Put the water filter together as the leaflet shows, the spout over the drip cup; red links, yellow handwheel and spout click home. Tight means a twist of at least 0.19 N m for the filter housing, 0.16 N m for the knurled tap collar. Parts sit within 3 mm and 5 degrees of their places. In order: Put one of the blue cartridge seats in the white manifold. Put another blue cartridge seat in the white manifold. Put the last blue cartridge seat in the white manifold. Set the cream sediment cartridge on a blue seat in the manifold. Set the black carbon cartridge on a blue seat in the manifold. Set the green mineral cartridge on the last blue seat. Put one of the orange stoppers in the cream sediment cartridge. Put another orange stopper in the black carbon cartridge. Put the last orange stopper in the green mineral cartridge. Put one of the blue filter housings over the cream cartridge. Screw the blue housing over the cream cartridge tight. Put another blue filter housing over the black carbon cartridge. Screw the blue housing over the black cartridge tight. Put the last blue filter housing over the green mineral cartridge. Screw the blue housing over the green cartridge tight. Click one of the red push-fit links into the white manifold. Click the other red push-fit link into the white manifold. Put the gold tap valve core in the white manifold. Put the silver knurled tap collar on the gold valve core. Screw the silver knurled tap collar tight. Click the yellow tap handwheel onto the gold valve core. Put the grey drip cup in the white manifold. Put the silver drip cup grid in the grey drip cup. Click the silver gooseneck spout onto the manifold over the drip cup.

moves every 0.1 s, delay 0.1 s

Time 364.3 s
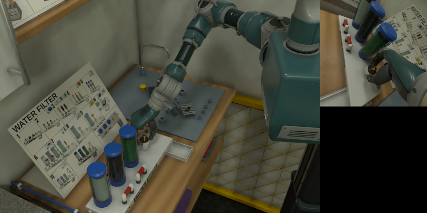C540 R481720471500600500407500463034t515522625i524571625m506572625r490540566l478539559e544626536

R501499499500503500500t500499500i500495500m500495500
R500499499500504500500t500499500i500495500m500495500
R500500498500507500500i500499500m500495500
R501500498500513500500m500495500
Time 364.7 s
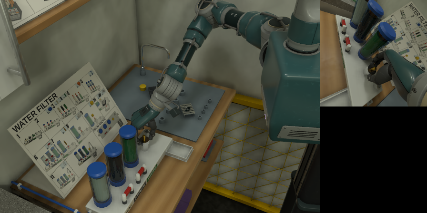C540 R481719471500600500405500468030t514522625i524567626m506566625r490540566l478539559e544627536

R502500499501528500500t501504500i500498500m500499500e496515495
R502500499501544500500t502515497i499492498m500496498r500501499l501500499
R502500498500552500500t503525493i498487496m499490495r500500497l501500497e479525482
R502500498500554500500t504530490i497484495m499486494
